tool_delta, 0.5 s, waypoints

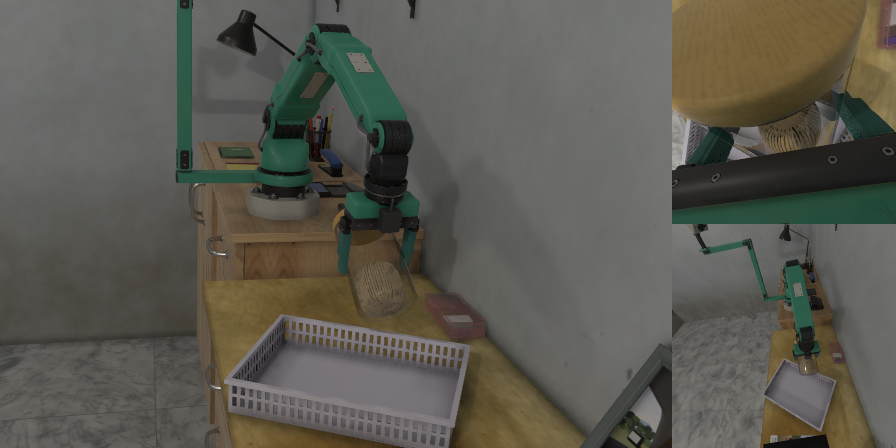R 87 404 1144, -5 99 14, 94 0 33, 99. Camera 1314, 2 28 96, 100 -6 0

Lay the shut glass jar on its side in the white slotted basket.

R402446516501445510481
